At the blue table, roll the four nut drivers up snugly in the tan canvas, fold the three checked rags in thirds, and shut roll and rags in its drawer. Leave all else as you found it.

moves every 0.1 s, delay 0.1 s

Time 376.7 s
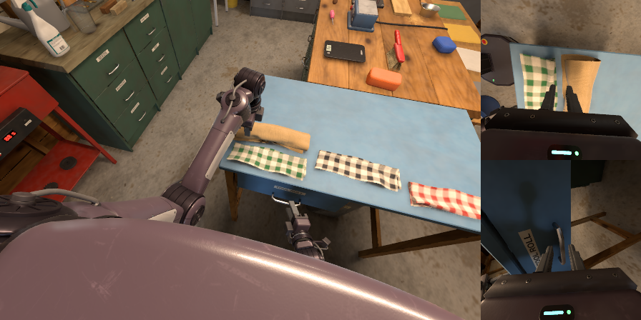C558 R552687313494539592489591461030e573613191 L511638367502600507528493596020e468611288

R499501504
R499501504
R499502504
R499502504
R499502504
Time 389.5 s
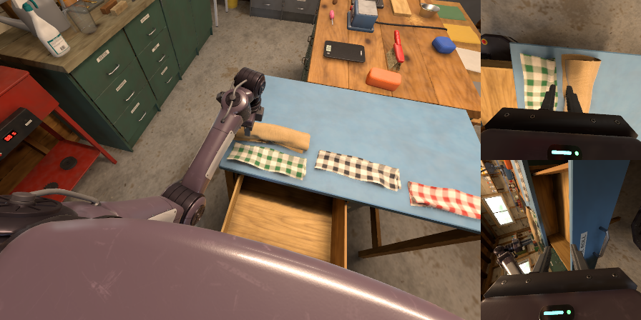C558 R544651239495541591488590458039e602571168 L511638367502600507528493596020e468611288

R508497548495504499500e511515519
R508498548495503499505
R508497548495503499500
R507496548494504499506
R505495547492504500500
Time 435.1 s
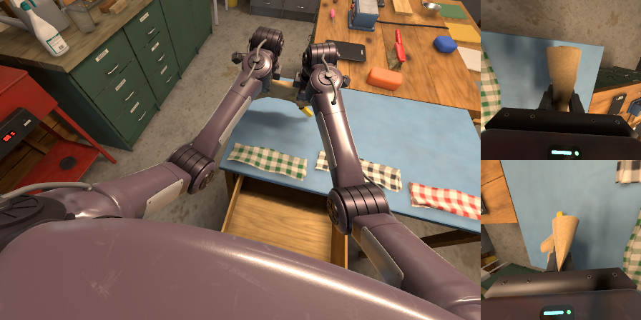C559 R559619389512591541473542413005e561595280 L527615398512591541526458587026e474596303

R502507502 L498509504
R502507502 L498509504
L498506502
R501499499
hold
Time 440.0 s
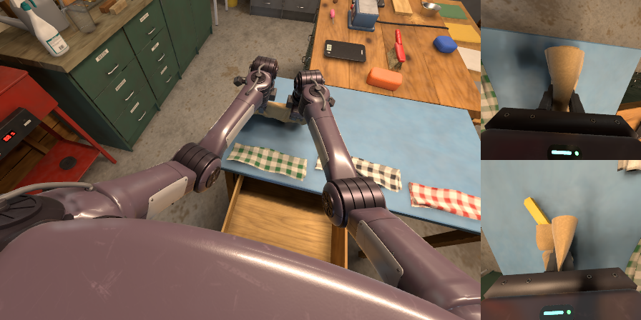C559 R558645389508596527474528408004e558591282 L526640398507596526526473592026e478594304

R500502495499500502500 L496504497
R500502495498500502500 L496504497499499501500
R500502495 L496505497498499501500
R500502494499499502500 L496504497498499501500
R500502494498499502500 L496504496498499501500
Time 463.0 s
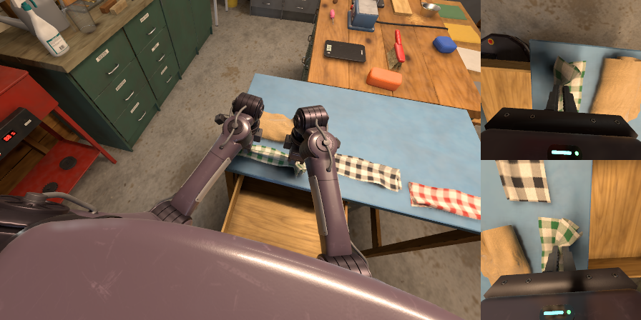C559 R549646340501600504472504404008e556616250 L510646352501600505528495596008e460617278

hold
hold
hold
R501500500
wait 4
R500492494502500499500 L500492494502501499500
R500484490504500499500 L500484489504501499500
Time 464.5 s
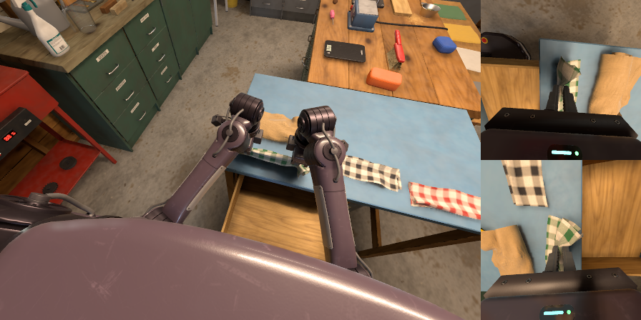C559 R550637334504599513472513405008e558618245 L510637346504599513528486595008e455618275

R508489477504500499500 L508489477504500499500
R511493473504500499500 L511494474504500499500
R513498472503500499500 L512498472504500499500
R514500472503500499500 L513500472503500499500
R514501472503500499500 L514501472503500499500
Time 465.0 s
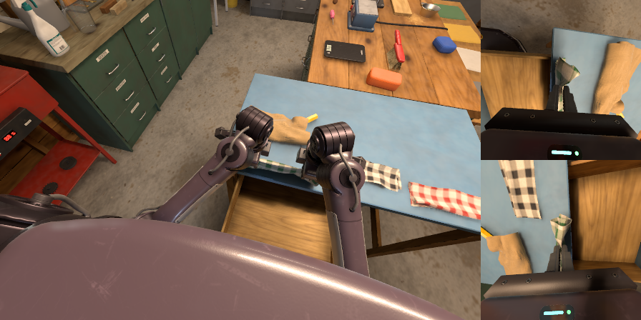C559 R554633322506598520473521406003e560621231 L515633333506597522527478594008e447619272

R514501472503500499500 L513501472503500499500
R513502472503500499500 L513502472503500499500e488497506
R512506473503500498500 L512506473503500498500e488496507
R511511475503500498500 L511512476503500499500e490497505
R509517479500500500500 L509517480500500500500e497500498
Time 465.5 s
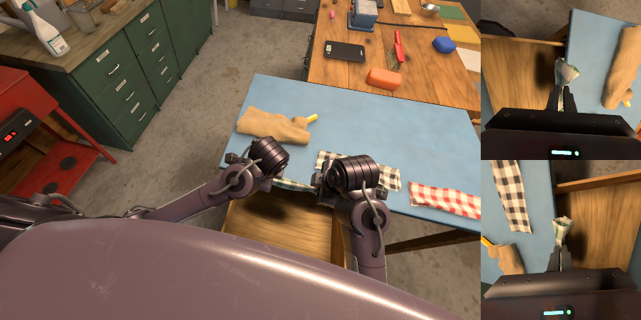C558 R562635307508596527474528408003e562620211 L522635318508596528527471592008e440618275

R506521484496500501500 L506521484496500501500e503503491
R503524489494500501500 L502524489494500501500e505505486
R501525492494500501500 L501525493494500501500
R500525494495500501500 L500525494495500502500
R500525495495500501500 L499525495496500502500
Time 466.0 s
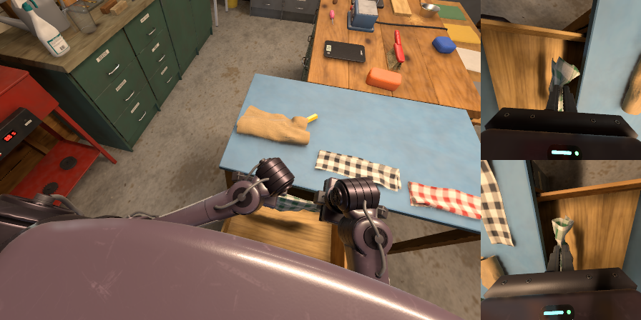C558 R565647299507598521473522406003e560618201 L525647310506597521527478594008e441619270

R500525495495500501500 L499526495495500501500
R499525495496500501500 L499526495495500501500
R499525495496500502500 L499525495496500501500
R500523495495500501500 L499523496496500501500
R500514497 L499514497
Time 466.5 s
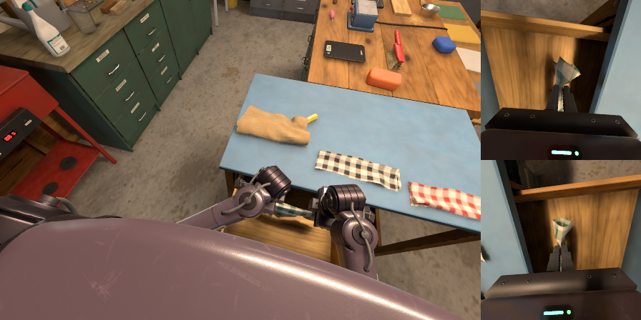C558 R565661297504599512473512405003e557618201 L525662308503599513528487595008e443621262

hold
hold
R499499499
hold
hold
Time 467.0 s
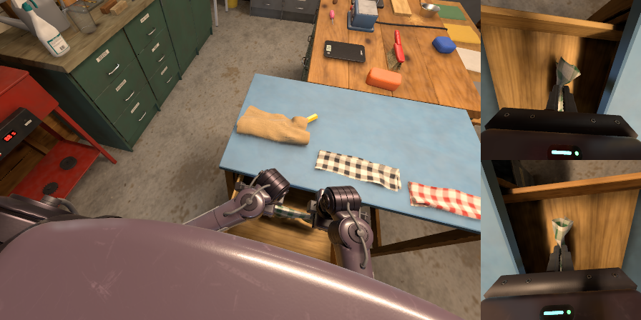C558 R565665296504600509473510404003e558618201 L525665307503599510528489596008e444621261

L499499501
hold
L499500500
hold
hold
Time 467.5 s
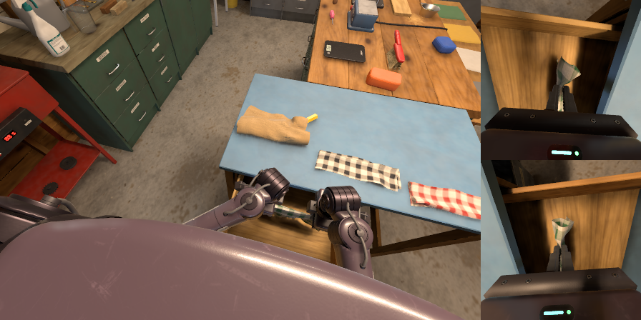C558 R565665296504600509473510404003e558618201 L525665308503599510528489596008e444621260

hold
hold
hold
hold
hold
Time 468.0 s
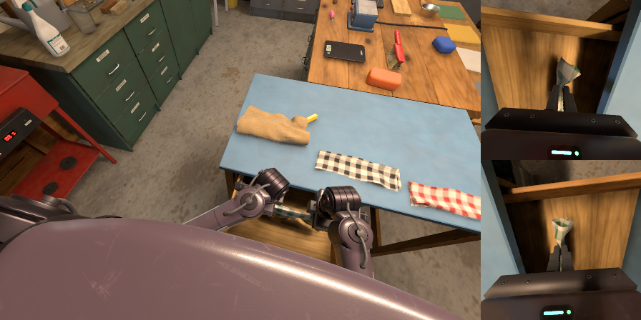C558 R565665296504600509473510404003e558618201 L525666308503599510528489596008e444621260

hold
R499501501503501500500 L499501501502500500500
R498503503505501499500 L499502502505500499500
R498504503506500498500 L498502502506500498500
R498504502506500498500 L499502502506500498500
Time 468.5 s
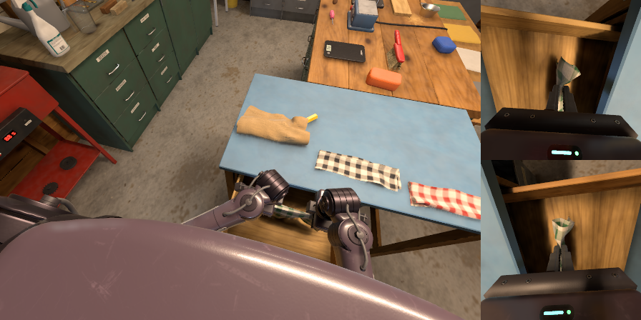C558 R565666297504599513472514405003e559618200 L525666308504599514527486595008e442621262

R497503501506500499500 L499503501505501499500
R497503500506500499500 L499503499505501499500
R496504495 L498503494
R495505489500500500500 L496505489499500500500
R494505487499500501500 L495505486
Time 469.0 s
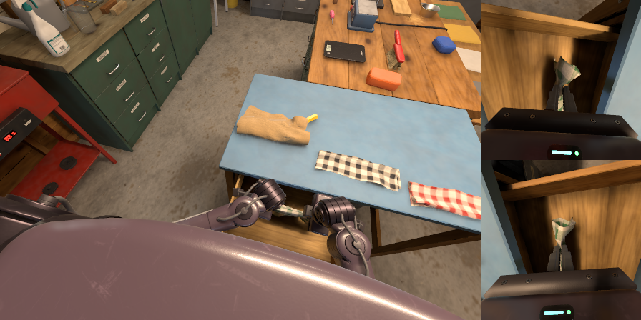C558 R563668297507597522473523407003e566615194 L525668308506597523528476593008e437619266

R495504485498500501500 L495504486498500500500
R496504485 L495504485
R496504485498500500500 L496504485498500501500
R496504486498500500500 L496504486498500501500
R496504486498500501500 L496504486498500501500
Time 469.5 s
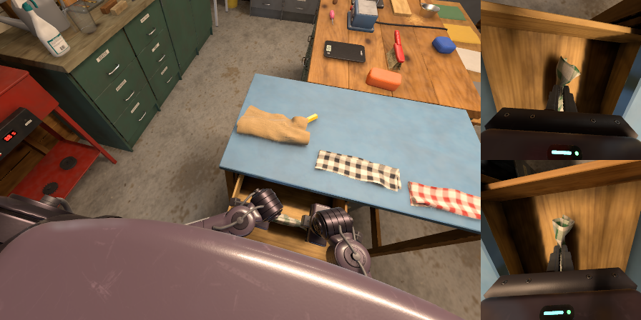C558 R561671290505598519472520406003e567612189 L522671301505598519528480594008e434619263

R495504485496500501500 L495505485496500501500
R494505485495500501500 L494505484495500501500
R495505485495500502500 L495505484495500501500
R496505485495500502500 L496505485495500502500
R495505485495500501500 L495505485495500502500
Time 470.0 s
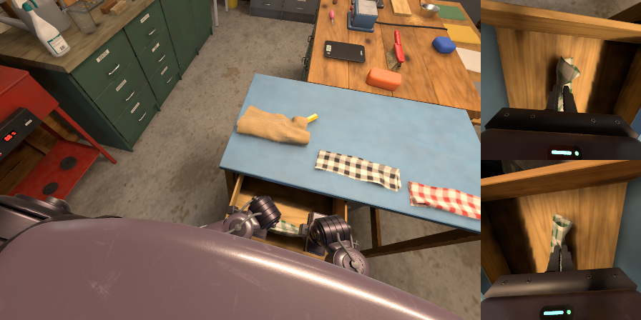C558 R559674282503599512472512405003e564611185 L520674293503599512528488595008e433619258

R495505485494500501500 L495505485495500501500
R496505485494500502500 L496505485494500501500
R495505486495500502500 L496505486494500502500
R495505486495500501500 L495505487495500502500
R496505487494499501500 L496505487495500502500
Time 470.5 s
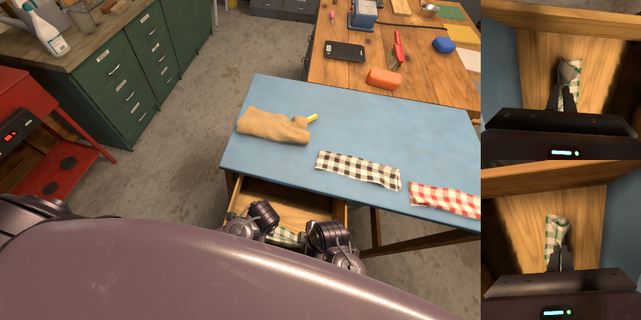C558 R556677274500600502472502404003e559610184 L518677285500600501528499596008e434620251

R496505487494500502500 L496505487495500501500
R496505488495500502500 L496505487495500501500
R496505487495500501500 L496505487494500502500
R496505487494500501500 L496505488494500502500
R497505489495500501500 L497505488495500501500
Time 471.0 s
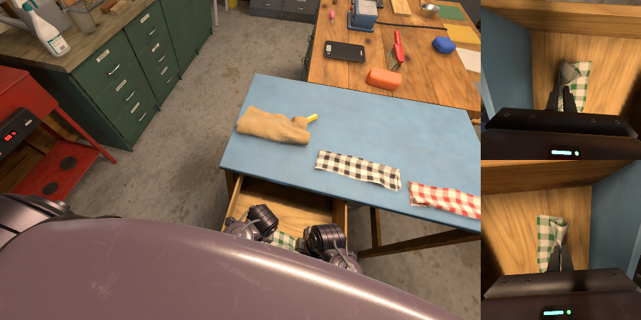C558 R554680267497600491472491404003e555609183 L516680278497600491528510595008e437620244

R497505490496500501500 L496505489496499501500
R496505489495500501500 L497505490496500501500
R497504490496500501500 L497504491496500501500
R498502495498500501500 L498503494
L499501497
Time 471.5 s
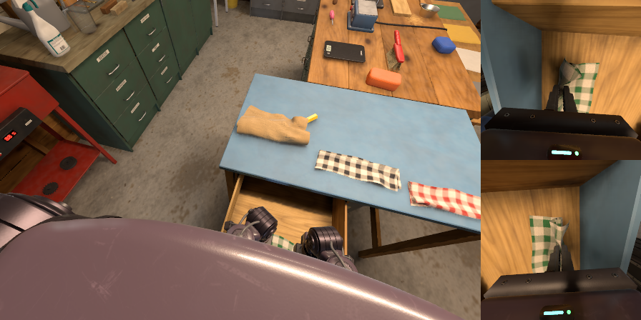C558 R553683262495598483472482406003e552609183 L514683273495598483528518594008e439619239

hold
R500500499
hold
R500500500 L500500500
R501500502503500499500 L501500504503500499500
R501501505505500499500 L502501509505500499500
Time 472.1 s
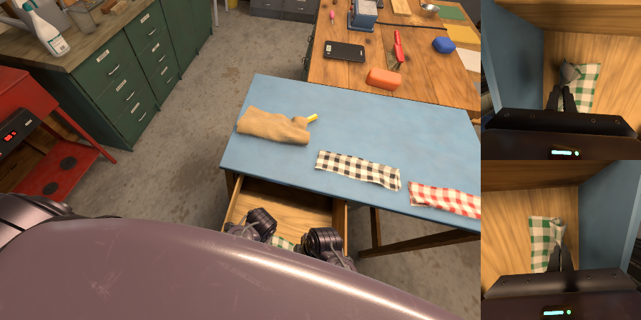C558 R553683261494598482472481406003e552609183 L514683272495598481527519594008e439619239

R501502506506500498500 L502502511506500499500
R501503506506500498500 L502503510506500498500
R501503506505500499500 L502504509505500498500
R501504506504500499500 L502504507504500498500
R502504506504500499500 L502504506504500499500
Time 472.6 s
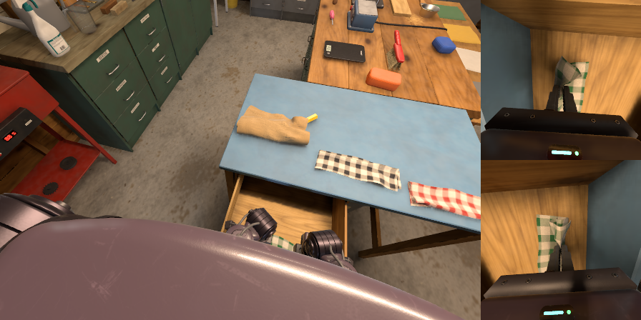C558 R553685265497600492472491404003e557608182 L515685278497600491528509596008e436619243

R502505506504500499500 L501504506504500499500
R501506504504500499500 L501505505504500499500
R500506503503500499500 L500506502
R500506501 L499506500501500499500
R500505499 L500506499501500499500
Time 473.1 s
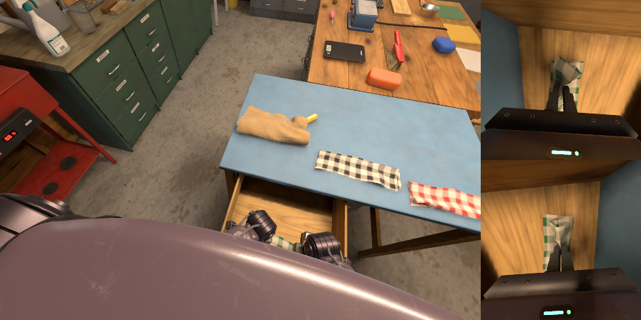C558 R554688268499600498472498404003e561609182 L516688281499600498528502596008e435620247

R499505498501500500500 L499506499
R499506498 L499506499501500500500
R499507498501500499500 L499506498
R499506499e502500501 L499506499
Re497500500
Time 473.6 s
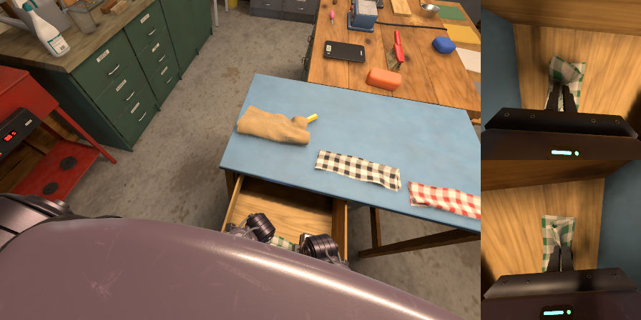C558 R554692267499600500472500404003e563609182 L516692280499600499528501596008e435620246

hold
hold
hold
L500500499
L500500498
hold
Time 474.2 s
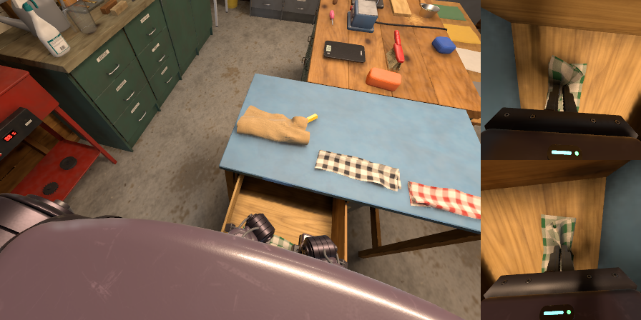C558 R554692267500600500472500404003e562609182 L516693280499600499528501596008e435620246

hold
hold
R500502500 L499502500
R500504500500500500510 L499504500501500500510
R499504499 L500503499501500500505
R499504499500500500515 L499503500500500500510
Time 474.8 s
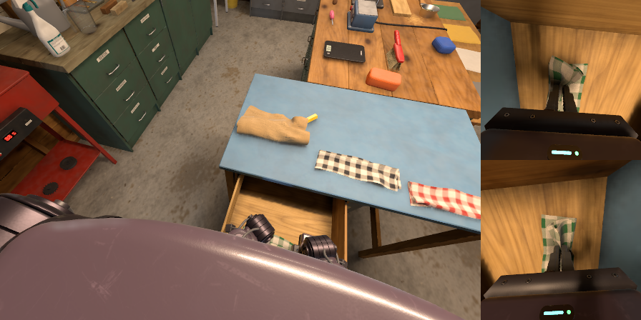C558 R555693268500600500472500404003e562609182 L516693280500600500528500596008e435620246

R500504500
R500502501
hold
R499499500500500500505 L500500499500500500505
hold
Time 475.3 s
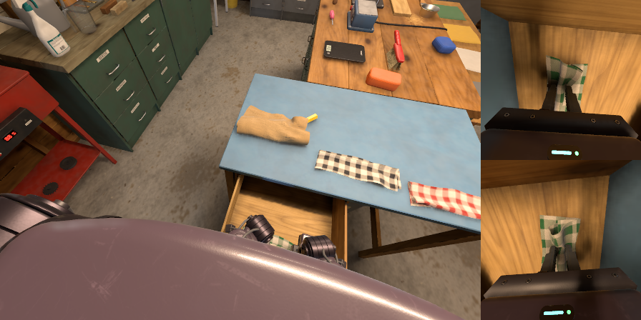C558 R554694267500600500472500404018e562609183 L516694280499600500528500596018e436620246

R500499499500500500505 L500499500500500500505
hold
R499500500500500500505 L500499500500500499505
hold
R500499500501500500505 L499500500500500500505
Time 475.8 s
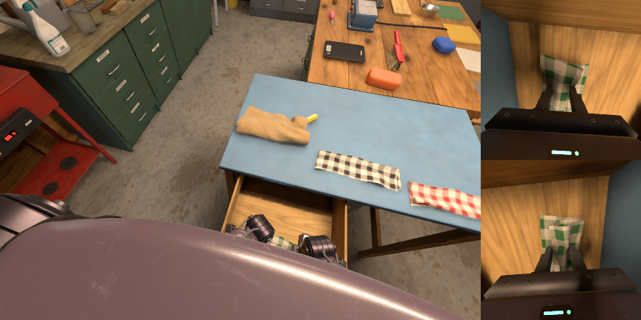C558 R554694268499600500472499404033e561609183 L516694281500600500528500596033e436620246

R500499500
R500500500500500500504 L500500499500500500504
hold
hold
R499499499
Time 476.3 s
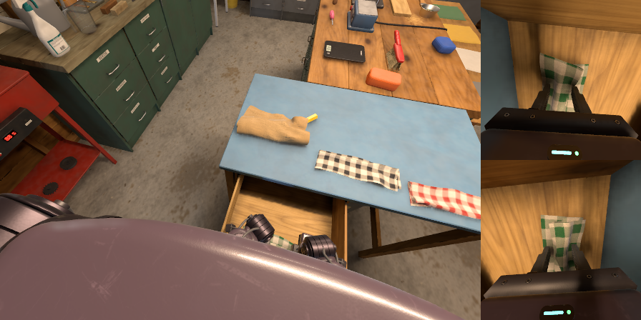C558 R554694268499600500472500404042e561609183 L516694281500600499528501596042e436620246

hold
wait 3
R500497499 L499496500
R500493499 L499493500
R499492499 L500492499
R499492499 L500492499
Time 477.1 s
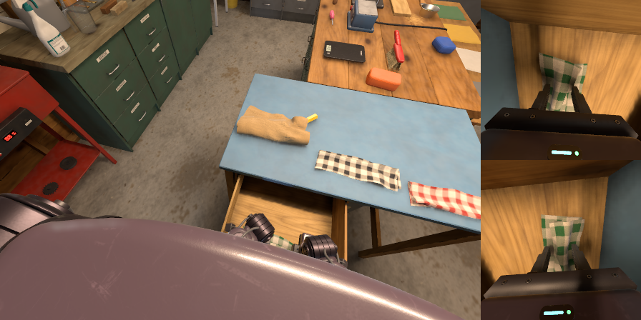C558 R555692268499600500472500404042e561609182 L516692281500600499528501596042e436620246

R500489499 L499490500
R500486500 L499486500
R500485501 L500484500
R500484501 L500484501
R499483500 L500484501
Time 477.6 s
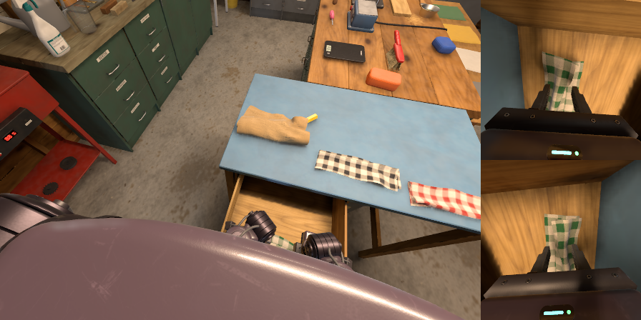C558 R555686268499600500472500404042e561608181 L516686281500600500528500596042e434619247

R499484500 L500484500
R500490499 L499490499
L499497499
hold
R499500500
R499501500500500500495 L500501499500500500496
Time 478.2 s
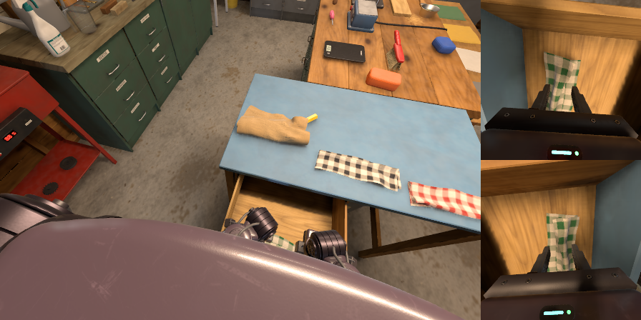C558 R555680268499600500472500404042e560607180 L516680281500600499528501596042e433619249

R498505498 L504504496
R497508497500500500490 L507508493500500500492
R496510497 L508510492
R496510497500500500496 L508511493500500500488
R496510498 L508511493
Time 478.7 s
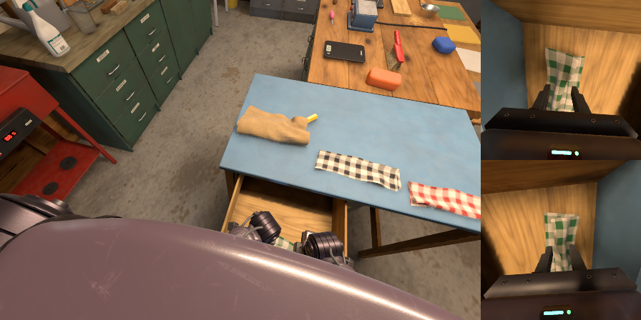C558 R554683268499600500472500404032e562607180 L519683279499600499528501596041e435620249

R497510498 L507510494
R498510498499500500500 L504510496
R499510499 L501509497
R499509500 L499509498
R499509499 L499509499
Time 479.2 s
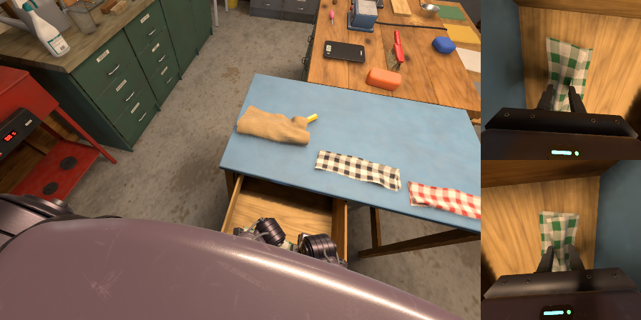C558 R552690267499600499472499404028e562608182 L522690276499600499528501596030e438620249

R499509499 L499510499
R499509499 L500509499
L499505500
R500501500
hold
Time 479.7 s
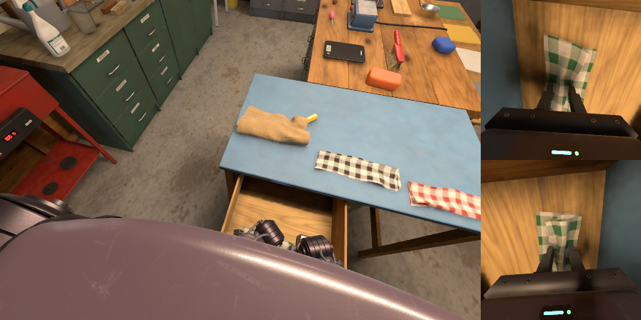C558 R552694267499600499472499404028e563609183 L522694276499600499528501596030e439621248

hold
R499500499 L500500499
hold
R499501499
hold
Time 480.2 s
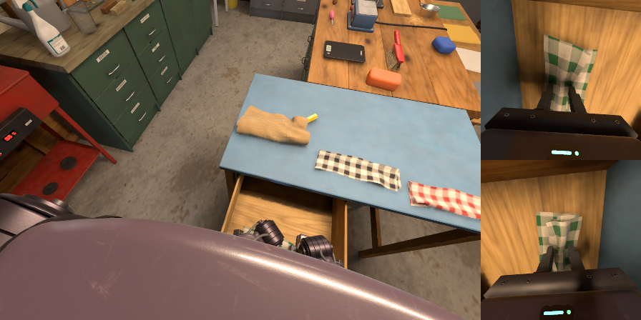C558 R552694267499600499472499404028e563609183 L522695276499600499528501596030e439621248

R500501500500500500504 L499501499500500500504
R500502500
hold
R499500499 L499501500
hold
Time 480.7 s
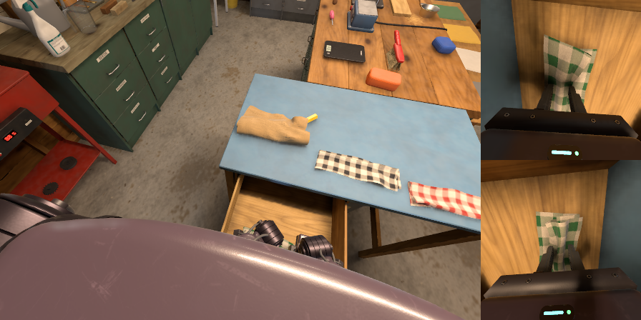C558 R552695267499600499472498404029e562609183 L522695276499600499528501596031e439621248

hold
L500501499
R499501499
hold
hold
hold
hold
L499502500
hold
L499501499
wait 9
L499502499
hold
hold
hold
L499501500
hold
hold
L499502499
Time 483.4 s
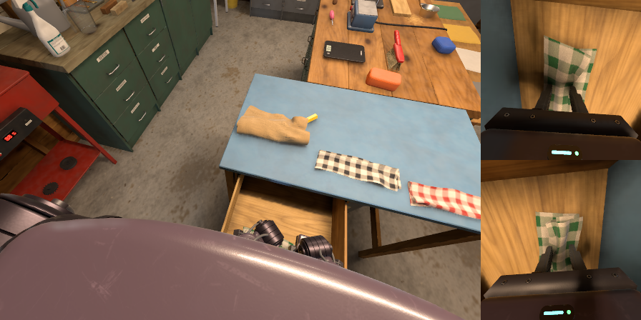C558 R552695267499600499472499404032e563609183 L522695277499600499528501596034e440621248

hold
hold
R500501500
L499501499
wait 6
R499500499 L499502500
hold
R500501500 L499501499
R500501500
hold
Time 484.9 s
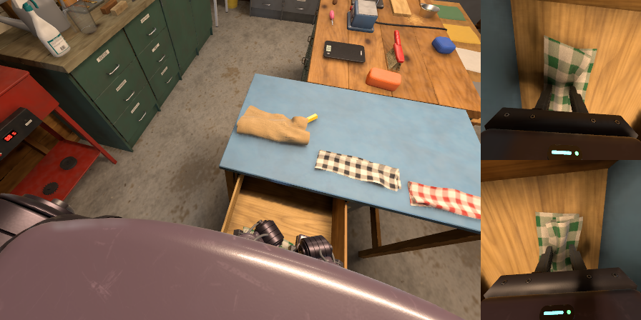C558 R552695267499600499472499404032e563609183 L522695277499600499528501596034e440621248

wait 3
R500500500501500499503 L499501500500500500505
R500498500
R500497500500500500507 L500501501500500500509
R500499501
R500502502500500500503 L500501502500500500509
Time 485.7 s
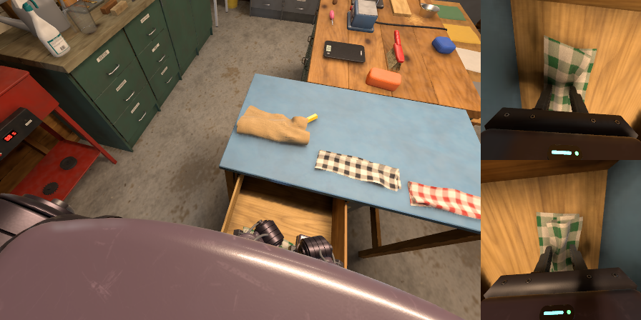C558 R552695267499600499472499404039e563609183 L522695277499600499528501596039e440621248

R500502502 L500501502
R500501501500500500504 L500501502500500500504
R500501501 L500501502
R500501501500500500504 L500501502500501500504
R500501502 L500501502
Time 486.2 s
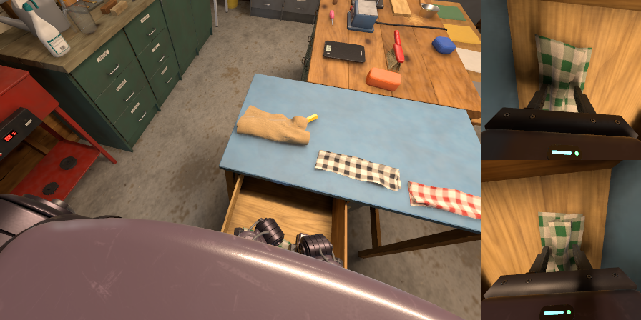C558 R553695268499600499472499404046e563610184 L523695278499600499528501596052e441621248

L500502502
R500501502 L500502503
L500501503
R500502502 L500501503
hold
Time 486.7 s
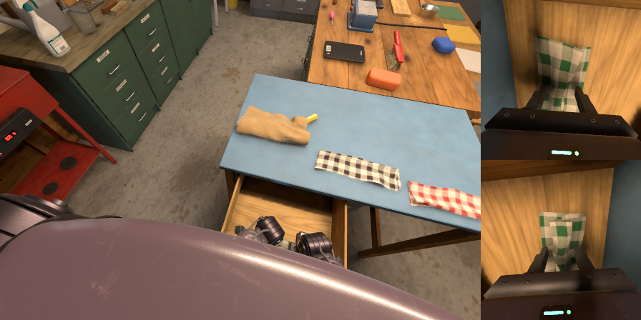C558 R553696269499600499472499404050e562611185 L523695279499600499528502596056e442621249

hold
hold
R501500501501500499500 L500500501501499499500
R502498502502500499500 L500499502502499499500
R502498504 L500499504
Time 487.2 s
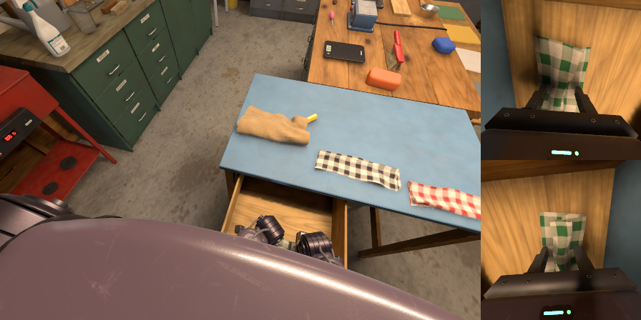C558 R553695270500600499472499404050e563611185 L523695280500600499528501596057e442621248

R501499505 L501499506
R501499506 L501499506
R501500506 L501500506
R501500506 L502500506
R502499506 L502499506
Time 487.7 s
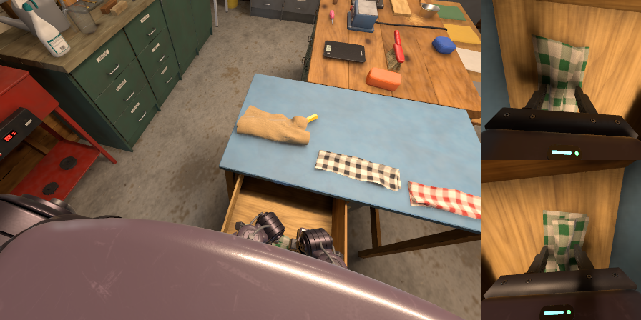C558 R554695273500600500472500404050e563612187 L524695283500600500528500596057e442621249

R502499506 L501499506
R501500505 L501500506
R501500505 L501500506
R501499506 L501499505
R501498506 L501498505
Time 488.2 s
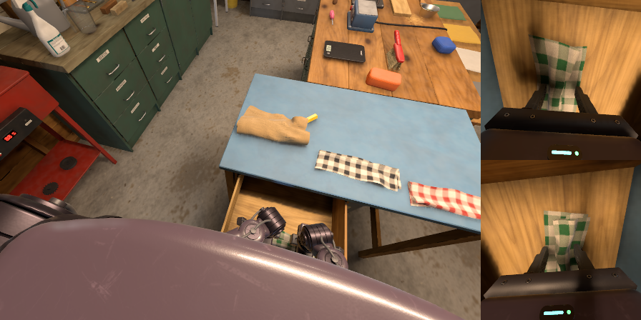C558 R555695276500600500472500404050e562613190 L525695287500600500528500596056e445621250

R501496504 L501497504
R500494502 L500494502
R500491499500500499503 L499491500
R501486496 L497486497
R501481494500500500506 L495481495500499500503
